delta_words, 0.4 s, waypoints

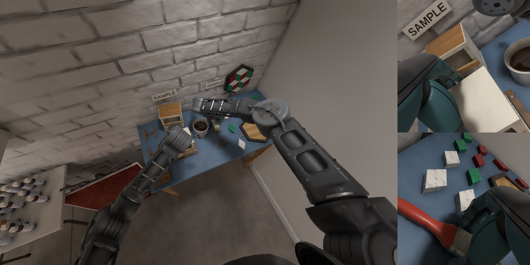R 101 718 474, 2 100 -4, 95 0 32, 48, tips 15 15 124, 24 78 125, 6 78 125, -10 40 66. L -92 598 293, 0 100 -1, 37 -1 -93, 96, tips 15 13 123, 21 -107 123, 4 -107 125, -12 -107 122. Camera 737, 0 88 48, 100 0 0

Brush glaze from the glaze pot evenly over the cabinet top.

R right 0t500499500i500500500m500501500r500500500 L up 20t500499500i500501500m500500500r500500500
